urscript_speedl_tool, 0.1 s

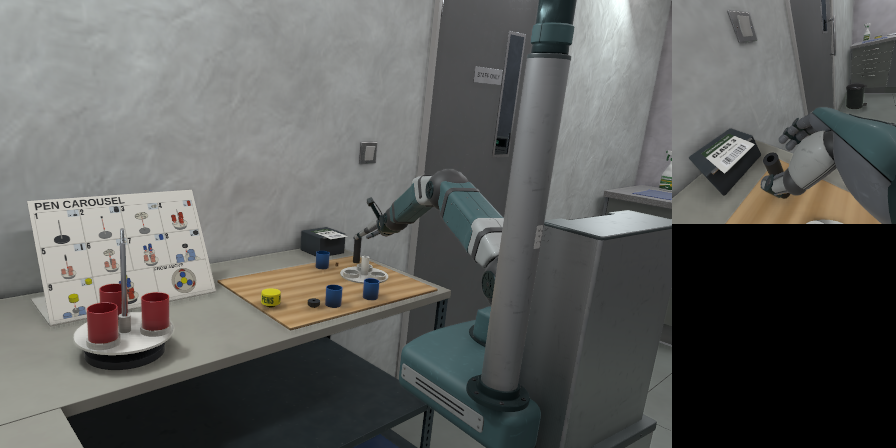R 121 455 1733, -67 58 47, 57 0 82, 54, tips 15 12 125, 21 81 126, 4 80 125. Camera 564, 2 24 97, 100 -7 0

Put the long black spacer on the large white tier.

speedl(in_tool([-0.032, -0.003, 0.066, 0.08, 0.07, -0.06]), a=5)
rq_move(133)
set_thumb([0.000, 0.000, 0.000])
set_index([0.000, -0.022, 0.000])
set_middle([0.000, -0.014, 0.000])
